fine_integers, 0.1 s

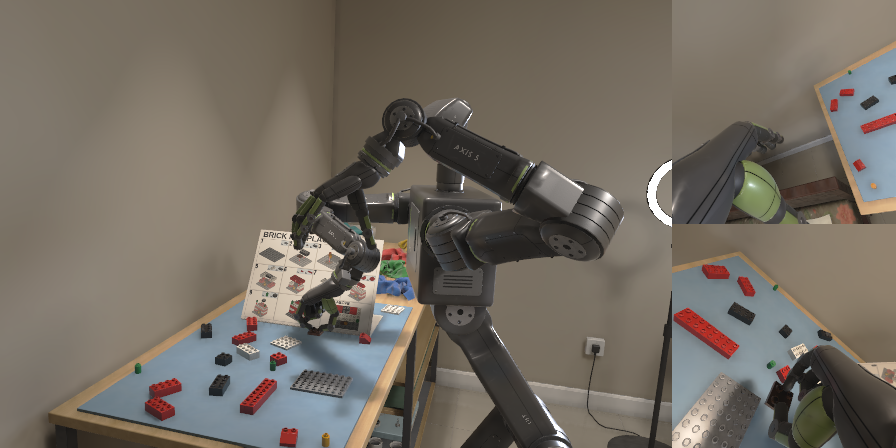R 327 39 926, 1 -1 -100, 97 -23 1, 8, tips 18 31 107, 18 62 109, 6 45 62, -10 43 56, -22 42 51. L 276 404 1228, 0 0 -100, -100 0 0, 96, tips 15 12 123, 21 -106 124, 4 -106 125, -13 -107 122, -28 -104 102. Base. Camera 253 1259 1410, 3 -98 -18, -100 -3 3
32725,3858,92572,24572,19416,29,794,1772,3062,10676,1774,6192,10850,630,4521,6237,-1013,4312,5594,-2201,4191,5055,27561,40351,122796,22207,-22198,15,9600,1502,1197,12309,2112,-10565,12424,399,-10619,12530,-1256,-10691,12154,-2815,-10436,10223,0,0,0

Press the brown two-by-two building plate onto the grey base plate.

31573,5316,87788,24578,19433,47,0,1772,3637,10386,1891,5588,10611,633,4523,6229,-1025,4333,5581,-2163,4192,5045,27550,40348,122799,22203,-22199,19,9600,1501,1197,12309,2112,-10565,12424,399,-10619,12530,-1257,-10691,12154,-2816,-10436,10223,-4,-15,1
